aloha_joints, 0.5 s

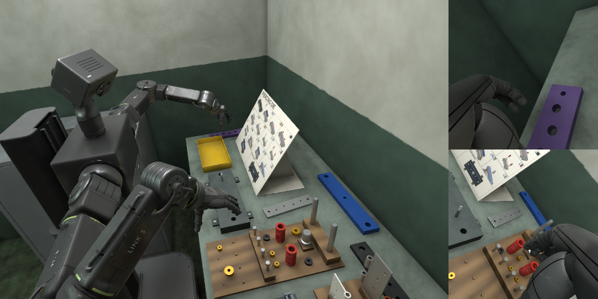R joints -52 82 84 136 99 -80 17, 356 -309 209, 0 0 -100, 91 42 0, 81, tips 13 -10 103, 18 89 104, 3 90 105, -11 90 102, -24 88 86. L joints 110 77 -118 106 -126 69 -88, 522 452 61, 11 -9 -99, -62 -78 0, 63, tips 13 -2 105, 20 -78 105, 5 -77 105, -8 -34 56, -17 -33 50. Torso joints 611. Base. Camera 336 -745 680, 11 83 -54, 98 -19 -9
[1.924, 1.349, -2.067, 1.843, -2.193, 1.204, -1.542, 0.79, 0.013, -0.002, 0.105, 0.020, -0.078, 0.105, 0.005, -0.077, 0.105, -0.008, -0.034, 0.056, -0.017, -0.033, 0.050, -0.907, 1.436, 1.466, 2.370, 1.734, -1.389, 0.291, 1.00, 0.013, -0.010, 0.103, 0.018, 0.089, 0.104, 0.003, 0.090, 0.105, -0.011, 0.090, 0.102, -0.024, 0.088, 0.086, 0.611, 0.000, 0.000, 0.000]

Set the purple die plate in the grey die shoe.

[1.975, 1.195, -2.164, 1.785, -2.136, 1.433, -1.118, 0.79, 0.013, -0.002, 0.104, 0.020, -0.078, 0.105, 0.005, -0.078, 0.105, -0.008, -0.034, 0.055, -0.018, -0.033, 0.050, -0.909, 1.433, 1.464, 2.372, 1.732, -1.386, 0.290, 1.00, 0.013, -0.010, 0.103, 0.018, 0.089, 0.104, 0.003, 0.090, 0.105, -0.011, 0.090, 0.102, -0.024, 0.088, 0.086, 0.612, 0.000, 0.000, 0.000]
